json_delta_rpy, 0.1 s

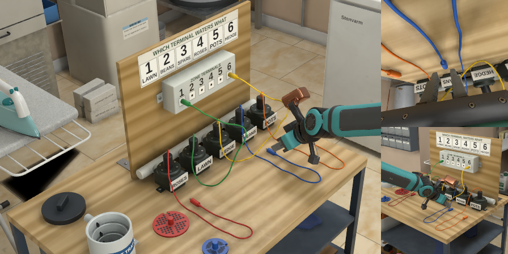R 570 -194 47, 68 -18 -71, 26 97 0, 24. Camera -120 1182 1144, 50 -67 -55, -82 -57 -5

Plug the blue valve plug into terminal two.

{"arm": {"position": {"x": 2.5, "y": -0.6, "z": -3.0}}}
